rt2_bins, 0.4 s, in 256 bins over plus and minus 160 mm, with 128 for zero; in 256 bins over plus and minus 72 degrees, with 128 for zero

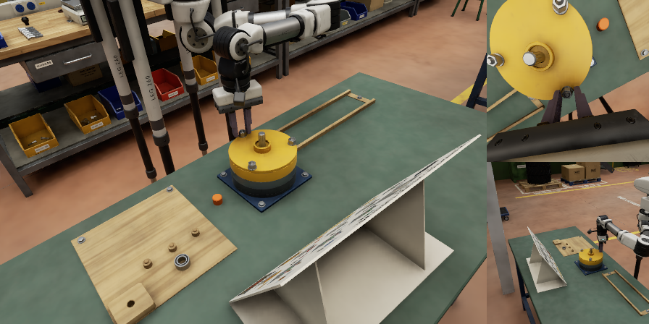R 540 -102 114, 2 0 -100, -36 -93 -1, 24. Base. Camera 1119 -533 591, -63 46 -63, 64 76 -8

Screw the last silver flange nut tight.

0 128 127 128 126 128 217 199 128 128 128
